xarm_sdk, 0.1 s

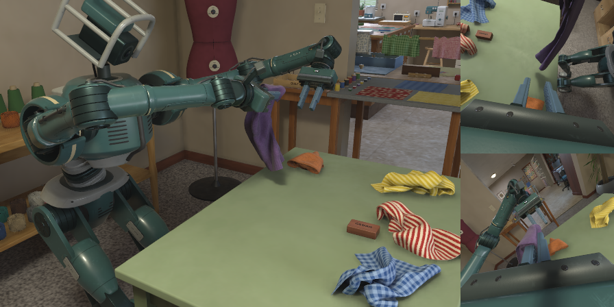R 490 179 1088, 17 97 -18, 91 -23 -36, 4. L 516 345 1023, -4 -67 -74, -100 5 1, 29. Base. Camera 1036 -873 1362, -51 78 -35, 84 54 -2
right.set_servo_cartesian([489.9, 178.6, 1088.2, -117.2, -66.3, 15.0])
right.set_gripper_position(30)
left.set_servo_cartesian([515.8, 344.8, 1022.8, 179.5, -42.1, -92.3])
left.set_gripper_position(223)
base.move(0.0, 0.0, 0.0)

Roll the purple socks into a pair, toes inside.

right.set_servo_cartesian([490.7, 179.8, 1083.2, -110.7, -57.7, 7.7])
right.set_gripper_position(3)
